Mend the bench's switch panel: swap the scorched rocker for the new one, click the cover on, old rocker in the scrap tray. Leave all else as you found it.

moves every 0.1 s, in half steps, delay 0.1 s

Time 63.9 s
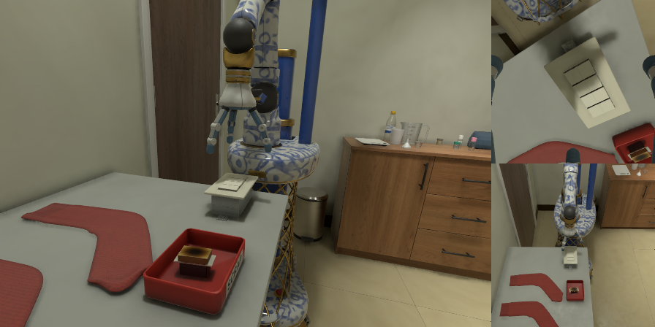C515 R495528404500600500526500403142t500418647i571541647m429541647e514416466

done
